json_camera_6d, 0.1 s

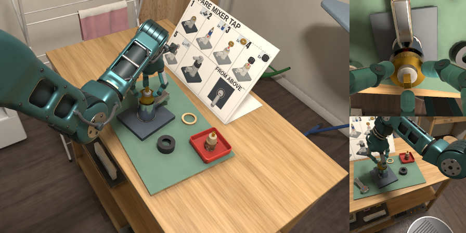R -85 -81 927, -9 68 73, 16 73 -66, 38, tips 0 -27 152, 24 14 153, -24 14 153. Base. Camera 778, 9 -67 -73
{"arm": {"position": [-0.085, -0.081, 0.927], "rotation": [0.983, -0.058, 0.175, 0.161, 0.733, -0.661], "gripper": 0.038, "thumb": [0.000, -0.027, 0.152], "index": [0.024, 0.014, 0.153], "middle": [-0.024, 0.014, 0.153]}, "base": [0.000, 0.000, 0.000]}

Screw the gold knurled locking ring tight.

{"arm": {"position": [-0.083, -0.081, 0.927], "rotation": [0.803, -0.387, 0.454, 0.590, 0.627, -0.509], "gripper": 0.038, "thumb": [0.000, -0.028, 0.153], "index": [0.023, 0.014, 0.153], "middle": [-0.024, 0.014, 0.153]}, "base": [0.000, 0.000, 0.000]}
